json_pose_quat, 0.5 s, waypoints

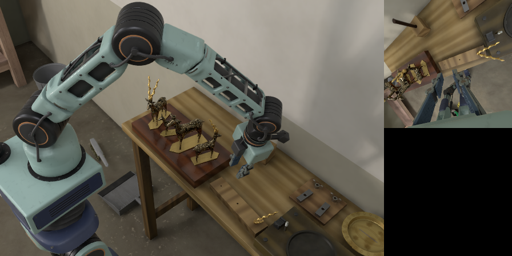R 407 -317 193, 10 29 -95, -33 -90 -30, 30. Base. Camera -243 -759 1081, 52 50 -69, 69 -72 0
{"arm": {"position": [0.407, -0.317, 0.193], "rotation": [0.153, -0.973, 0.171, -0.023], "gripper": 0.030}, "base": [0.000, 0.000, 0.000]}

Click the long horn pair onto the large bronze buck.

{"arm": {"position": [0.381, -0.461, 0.145], "rotation": [0.204, -0.974, 0.100, -0.019]}}
